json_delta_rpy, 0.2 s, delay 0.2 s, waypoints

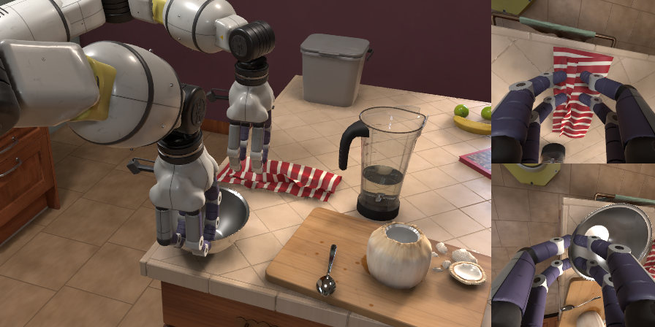R 642 25 79, 6 20 -98, 26 94 21, 0, tips 30 -10 231, 29 13 232, -29 15 233, -29 -8 231. L 770 414 57, 1 7 -100, 21 97 8, 28, tips 30 27 235, 29 -27 235, -29 -27 235, -29 27 235. Camera 722 -990 816, 2 88 -48, 100 -1 2

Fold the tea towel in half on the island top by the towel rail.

{"right": {"position": {"x": 0.0, "y": 0.8, "z": -2.0}, "rotation": {"roll": -0.2, "pitch": 0.1, "yaw": 0.0}, "thumb": {"thumb_x": -1.0, "thumb_y": 22.8, "thumb_z": -11.8}, "index": {"index_x": 2.0, "index_y": -34.2, "index_z": -19.0}, "middle": {"middle_x": 2.0, "middle_y": -39.2, "middle_z": -24.4}, "ring": {"ring_x": 2.0, "ring_y": 22.1, "ring_z": -9.0}}, "left": {"position": {"x": 2.1, "y": -0.5, "z": -26.7}, "rotation": {"roll": 0.0, "pitch": -0.2, "yaw": 0.0}, "thumb": {"thumb_x": 0.0, "thumb_y": 0.4, "thumb_z": 0.1}, "index": {"index_x": 0.0, "index_y": -0.4, "index_z": 0.1}, "middle": {"middle_x": 0.0, "middle_y": -0.2, "middle_z": 0.4}, "ring": {"ring_x": 0.0, "ring_y": 0.4, "ring_z": 0.5}}}
